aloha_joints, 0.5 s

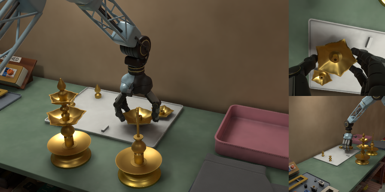R joints -19 49 -3 87 3 44 -109, 784 220 65, 0 0 -100, -55 84 0, 120, tips 0 -70 176, 30 50 178, 0 73 179, -30 50 178. Torso joints 487. Base. Camera 47 -746 780, 55 69 -46, 78 -63 -2
[-0.330, 0.850, -0.054, 1.522, 0.060, 0.767, -1.899, 0.79, 0.000, -0.070, 0.176, 0.030, 0.050, 0.178, 0.000, 0.073, 0.179, -0.030, 0.050, 0.178, 0.487, 0.000, 0.000, 0.000]

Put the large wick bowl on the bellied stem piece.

[-0.283, 0.633, -0.060, 1.669, 0.055, 0.836, -1.982, 0.69, 0.000, -0.049, 0.177, 0.030, 0.037, 0.177, 0.000, 0.063, 0.180, -0.030, 0.039, 0.177, 0.487, 0.000, 0.000, 0.000]
